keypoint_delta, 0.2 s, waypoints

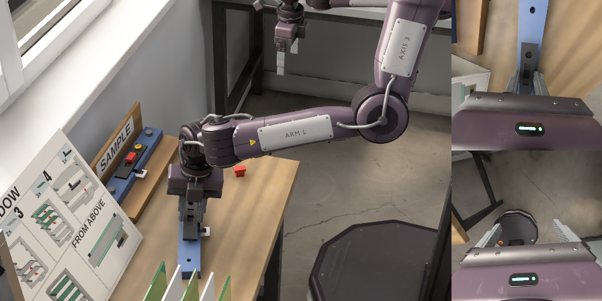R 151 915 1553, 0 100 0, 36 0 93, 110. L -91 981 1027, -14 99 0, 99 14 3, 29. Base. Camera 1027, -1 62 79, 100 2 0

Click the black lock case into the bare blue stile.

R499500500501500500501501500 L485502501496496498552508500 B500500500
